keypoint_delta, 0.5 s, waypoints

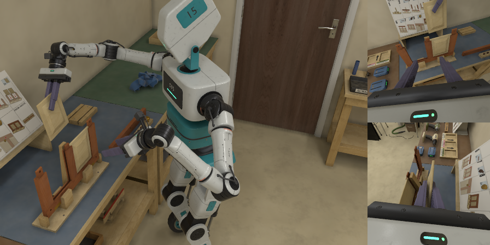R -540 829 1317, -9 70 -71, -95 15 27, 12. L -239 842 1071, -73 53 42, 50 0 87, 66. Base. Camera 1194, 1 56 83, 100 -2 0

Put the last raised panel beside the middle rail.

R559433319474505507496498502 L500500500501500500501500500 B500500500
